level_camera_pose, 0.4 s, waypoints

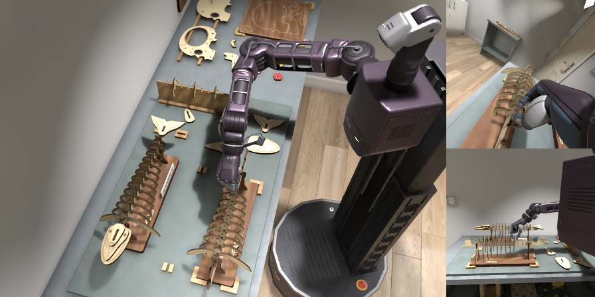R 38 1125 659, 13 98 -14, -33 -9 -94, 2, tips 13 30 104, 13 51 105, 6 38 53, -9 36 47, -18 35 43. Base. Camera 1289, 0 81 58, 100 0 0
R510781415513598486467491406002t500500500i500500500m500500500r500500500l500500500 B500500500

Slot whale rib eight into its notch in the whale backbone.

R509771418513598486467491406002i500499499m500499501r501499501
